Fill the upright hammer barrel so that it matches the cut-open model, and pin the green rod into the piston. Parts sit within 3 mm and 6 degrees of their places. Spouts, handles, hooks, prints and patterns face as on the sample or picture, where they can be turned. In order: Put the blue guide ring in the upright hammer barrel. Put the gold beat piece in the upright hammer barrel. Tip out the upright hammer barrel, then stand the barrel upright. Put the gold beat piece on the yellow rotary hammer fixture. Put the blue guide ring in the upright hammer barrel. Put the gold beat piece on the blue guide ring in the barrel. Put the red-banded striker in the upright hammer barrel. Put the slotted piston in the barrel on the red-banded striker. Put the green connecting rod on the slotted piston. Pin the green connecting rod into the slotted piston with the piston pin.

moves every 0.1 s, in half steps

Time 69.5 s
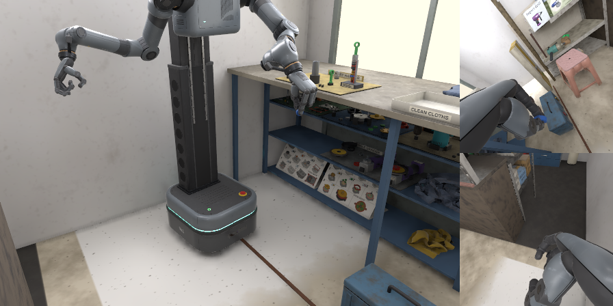C524 R348581582560577478424546454022t517519607i526573609m506544575r487540566e406549667 L562591543500600500437500578000t516462623i524450625m506455563r486457557e565535654

R503460501e487460488 L501460504e489456487
R503460501e486460486 L501462504e489456487
R501460502e486460486 L501462502e488456485
R501460504e486460486 L501460502e488456485
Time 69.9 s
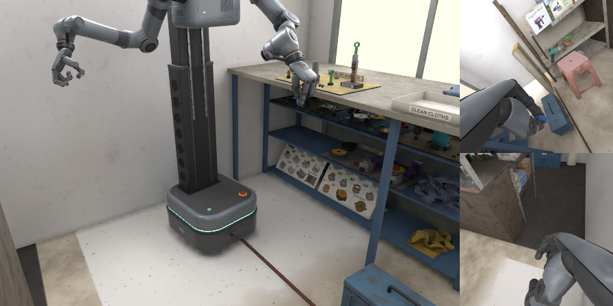C524 R348572582560577478424546454022t517519607i526573609m506544575r487540566e406540667 L562582543500600500437500578000t516462623i524450625m506455563r486457557e565526654

R501464504e487460488 L501464502e486458486
R501472502e489462487 L501472504e484460487
R503478501e488468485 L500480504e484466487
R503486503e488482485 L501486502e486478486
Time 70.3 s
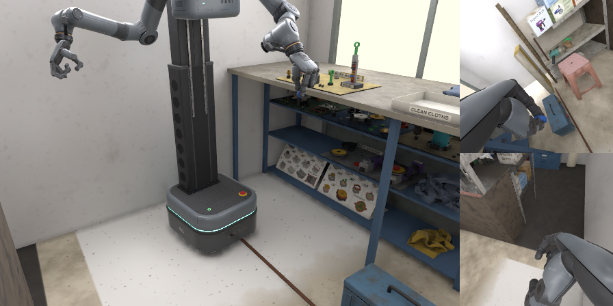C524 R348565582560577478424546454022t517519607i526573609m506544575r487540566e406532667 L562575543500600500437500578000t516462623i524450625m506455563r486457557e565518654

R503494503e486494486 L501494502
hold
hold
hold
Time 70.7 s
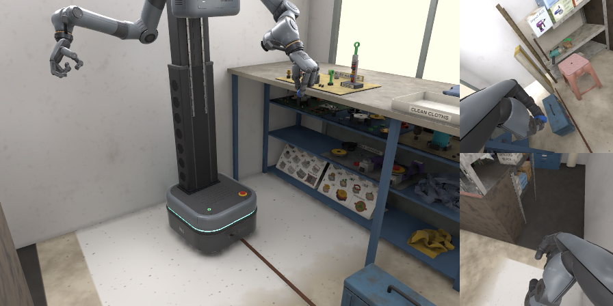C524 R348564582560577478424546454022t517519607i526573609m506544575r487540566e406531667 L562575543500600500437500578000t516462623i524450625m506455563r486457557e564517654

L508492527
L515484554
L522480579500494500500t502488496
L528478594500488500500t503487495i499510496
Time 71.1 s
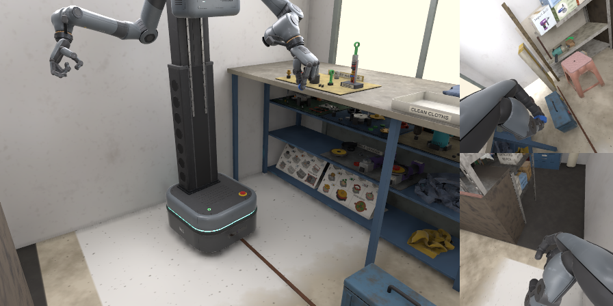C524 R348564582560577478424546454022t517519607i526573609m506544575r487540566e406531667 L565571556500600500435501576000t516462623i524450625m506455563r486457557e571520664

L530478600501484502500e532512565
L532480599501480502500t504487495i499509496e527508564
L533482601500476500500e520508563
L533482601502476499500
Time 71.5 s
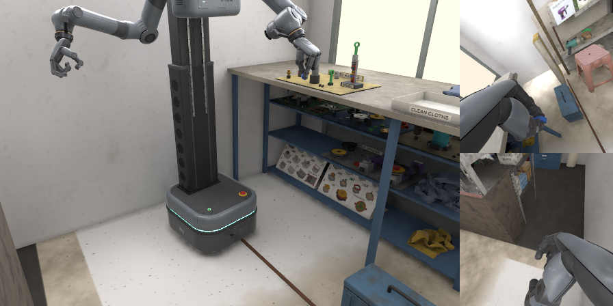C524 R349564582560577478424546454022t517519607i526573609m506544575r487540566e406531667 L572566577500600499424501565000t515463623i524452624m506455563r486457557e578522682

L531484602502476499500
L531484602502476499500
L532484604501476502500
R497502503 L532486604501476502500e507492568
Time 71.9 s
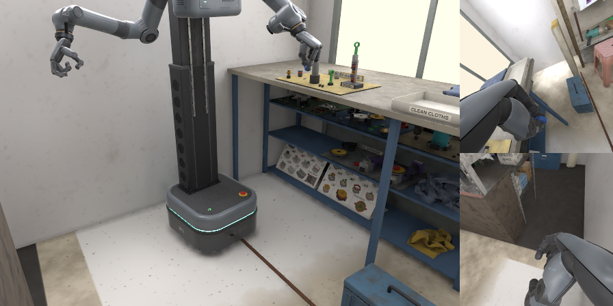C524 R349564582560577478424546454022t517519607i526573609m506544575r487540566e406531667 L580562599500600499414500550000t515463623i524452624m506455563r486457557e580523700

R496502501 L529488602502476499500e506486566
L529488602502476499500e501484568
L529486602502474499500e496480572
L527486601502476499500e495474575
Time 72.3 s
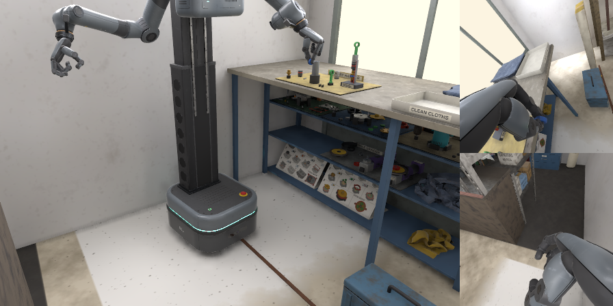C524 R349564582560577478424546454022t517519607i526573609m506544575r487540566e404531666 L587560618500600500407500536000t515463623i524452624m506455563r486457557e581518719

L525488602500476500500e493468576
L527492603500476500500e489460577
L534494603502476499500e486454574
L536498604502476499500e483448571
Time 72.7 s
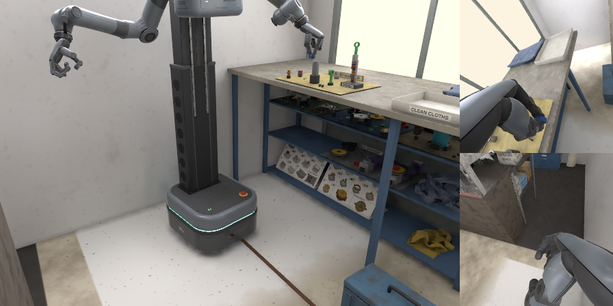C524 R348564582560577478424546454022t517519607i526573609m506544575r487540566e404531666 L592557640500600500402500519000t515463623i524452624m506455563r486457557e577509738

L538500603500476500500e479442568
L536500604500476500500
L534500603502476499500
R499502503 L532502604502476499500
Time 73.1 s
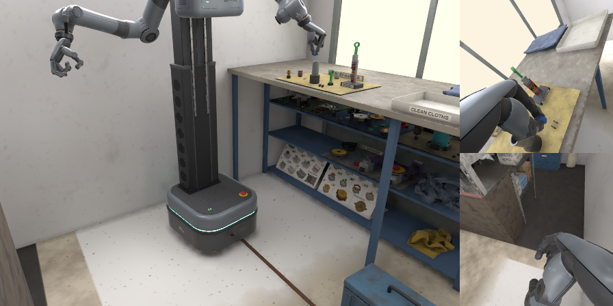C524 R349564582560577478424546454022t517519607i526573609m506544575r487540566e404531666 L601557665500600500400500498000t515463623i524452624m506455563r486457557e570494754

L532506604502476499500
L532508604501476497500
L534512605501476497500
L535516602500476500500e446494532
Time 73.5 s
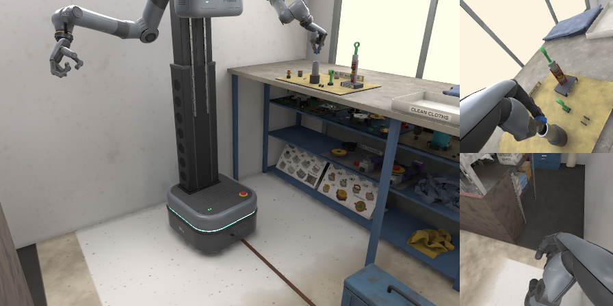C524 R348564582560577478424546454022t517519607i526573609m506544575r487540566e404531666 L609559687500600500402500480000t515463623i524452624m506455563r486457557e555489766

L535520600500478500500e446512521
L534524598502478499500e441536514
R498502501 L533532596502476499500e442554505
R498502501 L532542593499476498500e461544498
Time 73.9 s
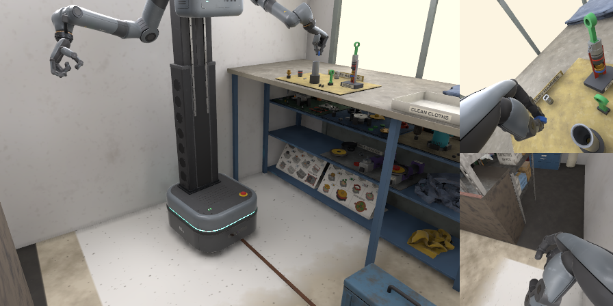C524 R348564582560577478424546454022t517519607i526573609m506544575r487540566e404531666 L616565708500600500407500463000t515463623i524452624m506455563r486457557e539495771

L528556583499476498500
L526568573502476499500
L523578553500480500500
L518580534500484500500e517540478
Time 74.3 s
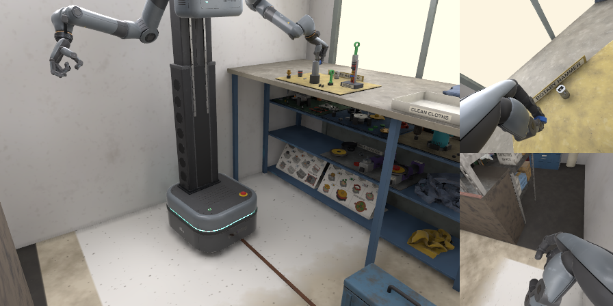C524 R348564582560577478424546454022t517519607i526573609m506544575r487540566e404531666 L622580722500600500414500448000t515463623i524452624m506455563r486457557e535502770

L507570519e518534480
L503552507499496498500e515528483
L500528504
hold
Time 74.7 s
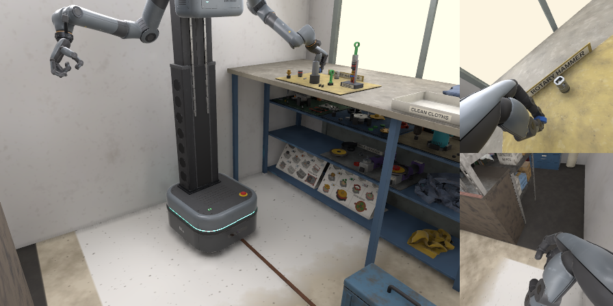C524 R349564582560577478424546454022t517519607i526573609m506544575r487540566e404531666 L623589724501600500416500446000t515463623i524452624m506455563r486457557e537506767

hold
hold
hold
Lt505485495
hold
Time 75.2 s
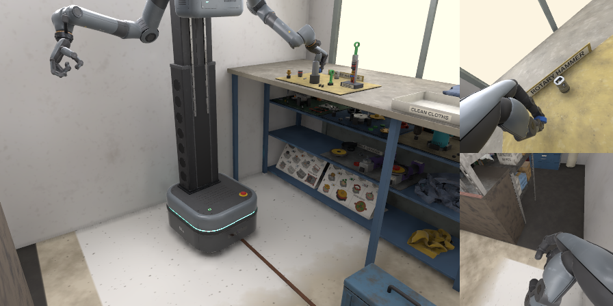C524 R349564582560577478424546454022t517519607i526573609m506544575r487540566e404531666 L623589724501600500416500446000t515463623i524452624m506455563r486457557e537506767

L497500503
hold
hold
hold
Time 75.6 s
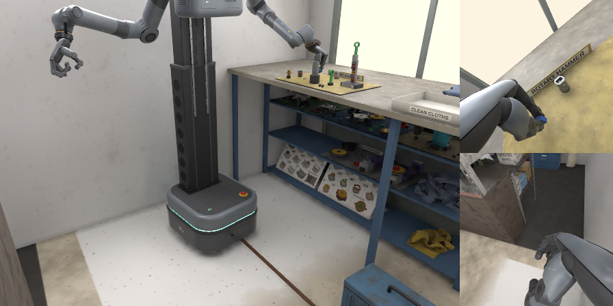C524 R349564582560577478424546454022t517519607i526573609m506544575r487540566e404531666 L622589724501600500416501446000t516463623i524452624m506455563r486457557e536506767

L498514501501502502500
L498524501
L499526503
L499524503
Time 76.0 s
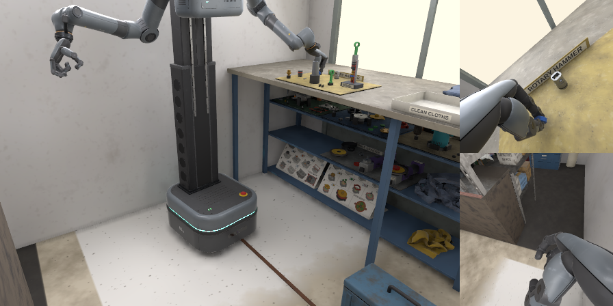C524 R349564582560577478424546454022t517519607i526573609m506544575r487540566e404531666 L622592724500600500416500446000t516463623i524452624m506455563r486457557e537508766

L498518501
L501512502
hold
L499506503
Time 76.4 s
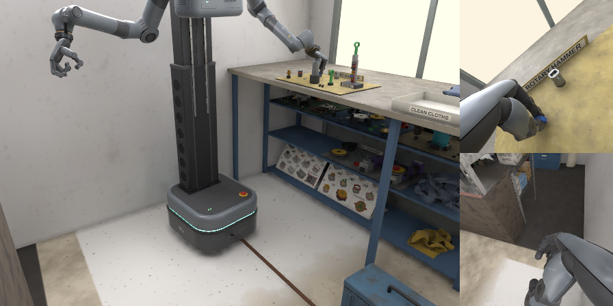C524 R349564582560577478424546454022t517519607i526573609m506544575r487540566e404531666 L623595723500600500416500446000t516463623i524452624m506455563r486457557e537510765

hold
hold
Lt504489497i500506498
Lt501496499i500502499
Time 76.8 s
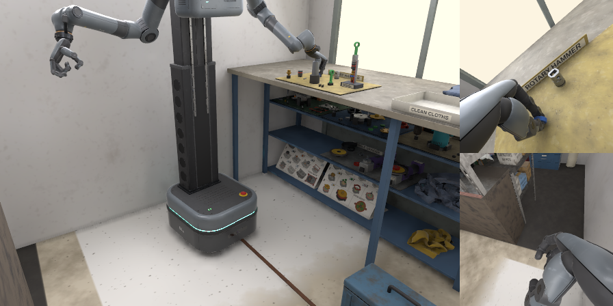C524 R349564582560577478424546454022t517519607i526573609m506544575r487540566e404531666 L622595723500600500416500446000t516463623i524452624m506455563r486457557e537510765

Lt500501500i500499500
Lt500501500i500499500
Lt500501500i500497501
Lt500501499
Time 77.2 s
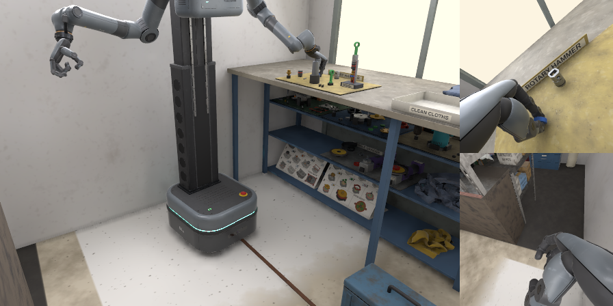C524 R349564582560577478424546454022t517519607i526573609m506544575r487540566e404531666 L622595723500600500416500446000t515467623i524451624m506455563r486457557e537510765

Lt501505500i501491502m500500502r500501501
Lt502512500i502480500m500501505r500501505
Lt501516501i502477500m500502507r500501505
Lt501513500i502481498m500501507r500501505
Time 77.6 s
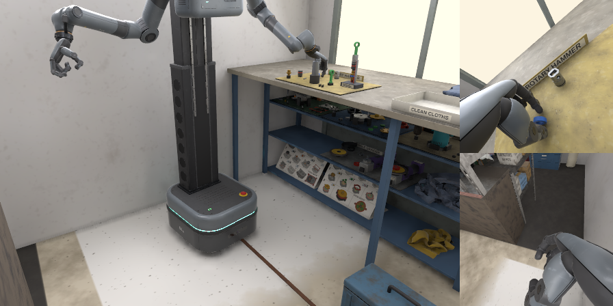C524 R349564582560577478424546454022t517519607i526573609m506544575r487540566e404531666 L622595723500600500416500446014t516477623i525436625m506456568r487458561e537510765

Lt500506500i501490499m500500506r500501505
Lt501500500i500498500r500501504
Lt500497500
Lm500500501r500500502
Lm500500501r500500501
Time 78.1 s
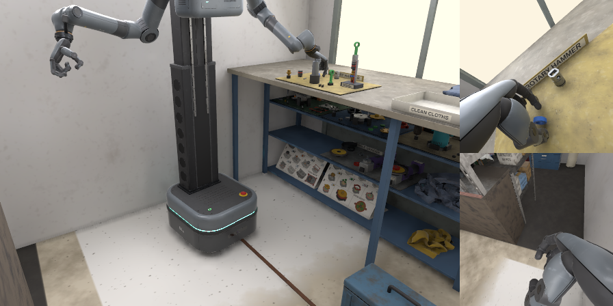C524 R349564582560577478424546454022t517519607i526573609m506544575r487540566e404531666 L622595723500600500416500446021t517480623i526427625m506456575r487460567e537510765

hold
L499500503
hold
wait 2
L492492495
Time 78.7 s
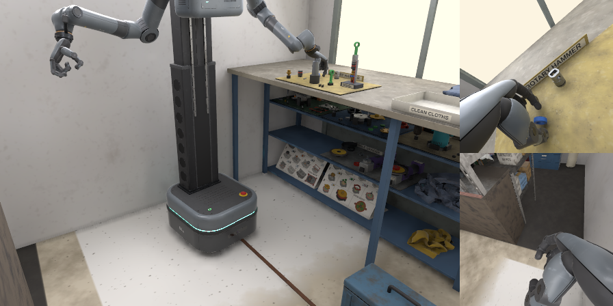C524 R349564582560577478424546454022t517519607i526573609m506544575r487540566e404531666 L622595723500600500416500446021t517480623i526427625m506456575r487460567e537510765

L484484487
L483484489
L484490498e506496500
L486498501
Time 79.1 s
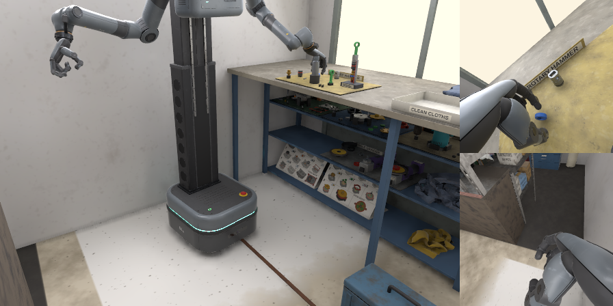C524 R349564582560577478424546454022t517519607i526573609m506544575r487540566e404531666 L619592721500600500416500446021t517480623i526427625m506456575r487460567e536508766

L487502501
L487502501
L487502501
L486502501
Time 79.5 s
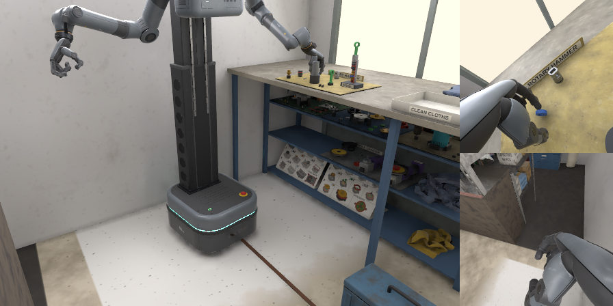C524 R349564582560577478424546454022t517519607i526573609m506544575r487540566e404531666 L617591721500600500416500446021t517480623i526427625m506456575r487460567e534508767

L487500501
L492496501
L496492501
L499494503
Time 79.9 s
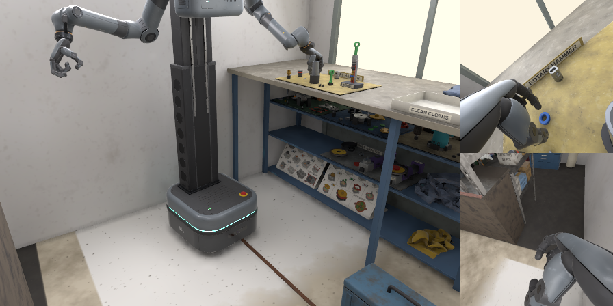C524 R349564582560577478424546454022t517519607i526573609m506544575r487540566e404531666 L615590721500600500416500446021t517480623i526427625m506456575r487460567e533507768

hold
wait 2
Lt500503501i500495501
Lt500513502i501485502
Lt500524500i502474500
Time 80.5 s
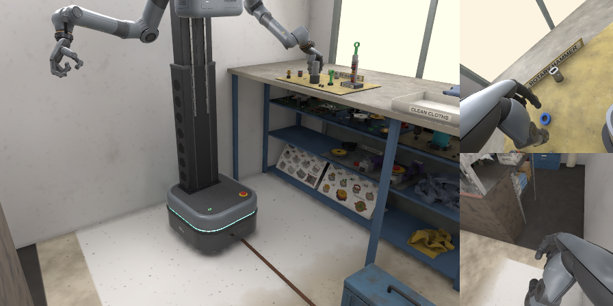C524 R349564582560577478424546454022t517519607i526573609m506544575r487540566e404531666 L615590721500600500416500446029t517484625i526421626m506456575r487460567e533507768

Lt500528498i502474498
Lt501521497i502482497
hold
Lt500504499
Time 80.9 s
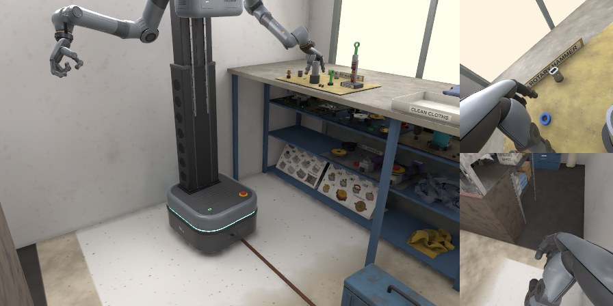C524 R349564582560577478424546454022t517519607i526573609m506544575r487540566e404531666 L615590721500600500416500446069t517512622i529395624m506456575r487460567e533507768

hold
hold
L501504504502506499500t500497501i500503501
L505506507502514499500t500492502i499508502
L505510509500516500500t500489501i499511501
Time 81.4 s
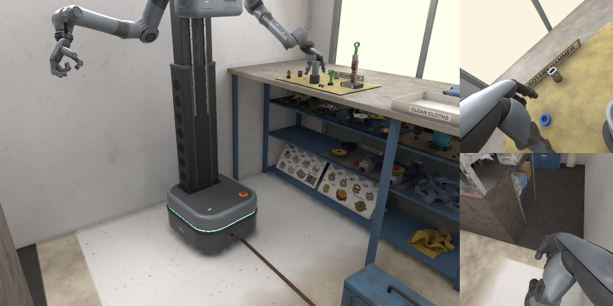C524 R349564582560577478424546454022t517519607i526573609m506544575r487540566e404531666 L615590721500600501413501451066t517510623i529398625m506456575r487460567e533506768

L505514509500518500500t500490501i499512500
L505516509500516500500t500490498i499510496
L505516507500514500500t500489492i499511490
L502516506500510500500t500488486i499512484e514500497
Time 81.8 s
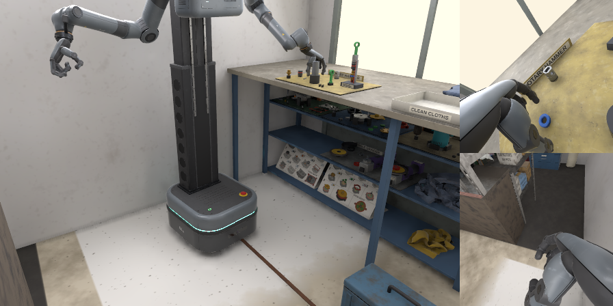C524 R349564582560577478424546454022t517519607i526573609m506544575r487540566e404531666 L617593722500600501408501461047t517497623i527412623m506456575r487460567e534504769

L501516504500506500500t500489486i499510488e514502497
Lt500490491
Lt500496496i500503498
Lt500497499i500503500
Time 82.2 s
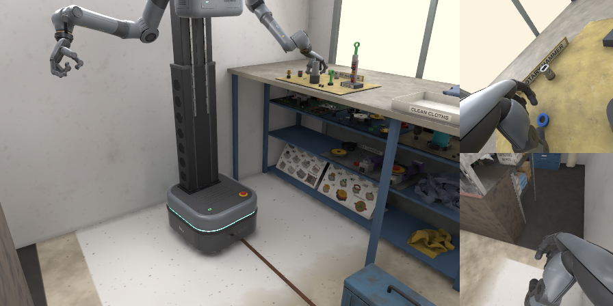C524 R349564582560577478424546454022t517519607i526573609m506544575r487540566e404531666 L617595722500600502407501464025t517482608i527425609m506456575r487460567e534504769

L499502503i500502500
L499504503i500502500
L499514503497500499500t500496500i500505500
L499522503t500496500
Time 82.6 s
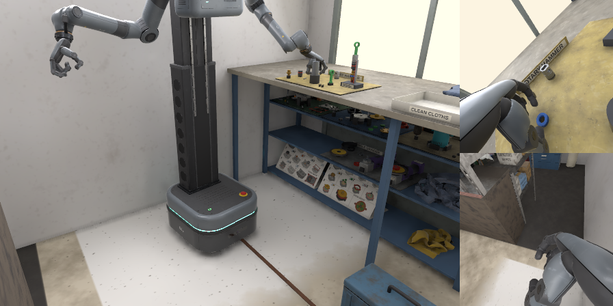C524 R349564582560577478424546454022t517519607i526573609m506544575r487540566e404531666 L617596722501600501407501464022t517481608i526428609m506456575r487460567e534504769

L499522503t500496500i500505500
L499516503t500497500i500505500
Li500505500
Lt500498500i500505500
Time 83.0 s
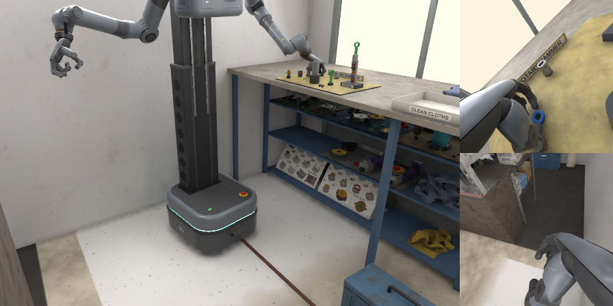C524 R349564582560577478424546454022t517519607i526573609m506544575r487540566e404531666 L617599722501600500407501464014t517476608i526434609m506456575r487460567e534506768

L499502503t500497500i500505500
Lt500496500i500505500
Lt500496500i500505500
Lt500497498i500503498m500500499r500500499
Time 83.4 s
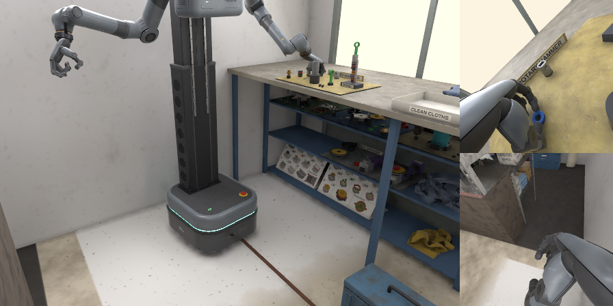C524 R348564582560577478424546454022t517519607i526573609m506544575r487540566e404531666 L617599722501600500407501464010t517474608i525438610m506456575r487460567e534506768

Li500503497m500500498r500500498
Lm500500497r500500497
Li500504498m500500497r500500497
L501504502t501497499i500505498m500500497
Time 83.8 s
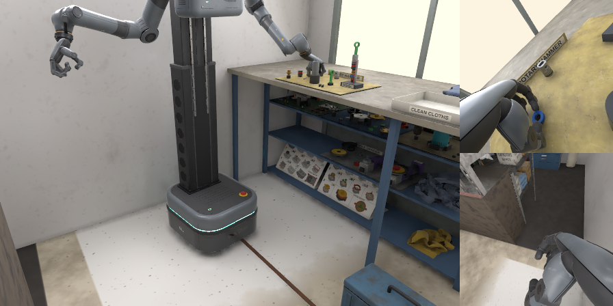C524 R348564582560577478424546454022t517519607i526573609m506544575r487540566e404531666 L617599722501600500407501464010t517473607i525438609m506456572r487460564e534506768

L501500502i500506498m500500497r500499498
L498482501500498500500t501496498i499507497m500500497r500499498
L497460497500496500500t501494498i499509497r500499498e509482507
L494440485500492500500t501493497i499509496m500500498r500500498e511480506
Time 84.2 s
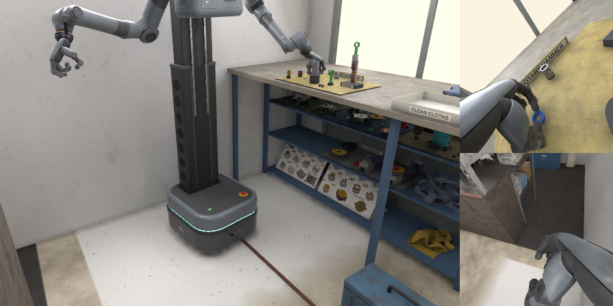C524 R349564582560577478424546454022t517519607i526573609m506544575r487540566e404531666 L617594722501600501407501463009t517473608i525438609m506456568r487459561e534504769

L490428469500488500500e514486503
L484426453500486500500t501491496i499510495m500499498r500500498e520498496
L482430438500486500500e529516487
L481438428500486500500t502490496i499511494m500500498r500499498e539528478
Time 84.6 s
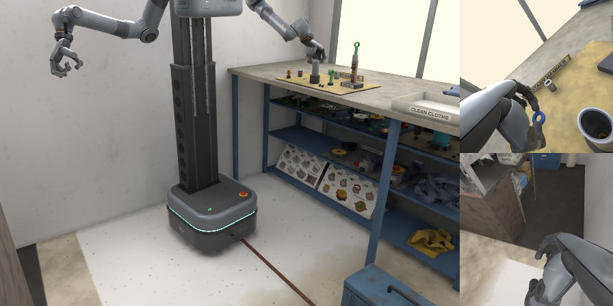C524 R348564582560577478424546454022t517519607i526573609m506544575r487540566e404531666 L614578712501600500411501454010t517473608i525438610m506455566r487459559e536502769

L478448423500486500500e548538468
L477460425501488502500t502489495i499513493m500500498e553544460
R501502502 L480474433501490502500e552546456
L486498454500492500500e541540462
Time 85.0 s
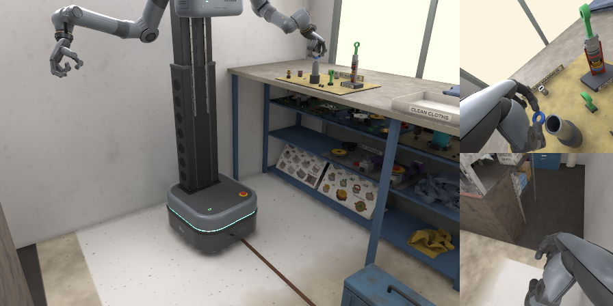C524 R349564582560577478424546454022t517519607i526573609m506544575r487540566e404531666 L609568695501600501416501446010t517473608i525438610m506455564r487458558e544510763

L492516473498494501500t503488495r500499499e528528472
L496516491e516518481
hold
hold
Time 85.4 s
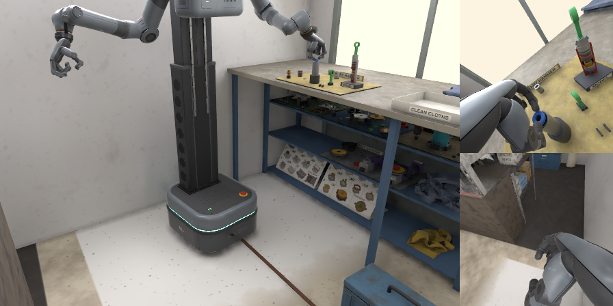C524 R349564582560577478424546454022t517519607i526573609m506544575r487540566e404531666 L608570691501600500418501443010t517473609i525438610m506455564r486457557e547513760

hold
L500506504498502501500
L500510506496502501500
L500510506
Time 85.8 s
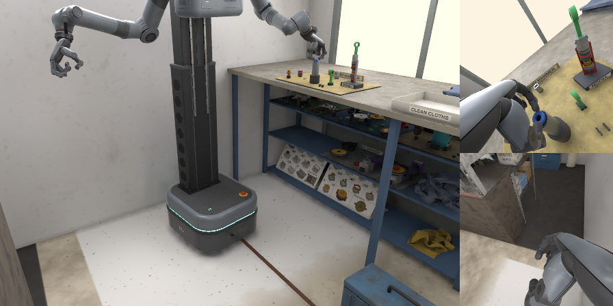C524 R349564582560577478424546454022t517519607i526573609m506544575r487540566e404531666 L608571691500600499417500444010t517473609i525438610m506455564r486457557e546513760

L500510504
L499510503
L499508503
L499506503
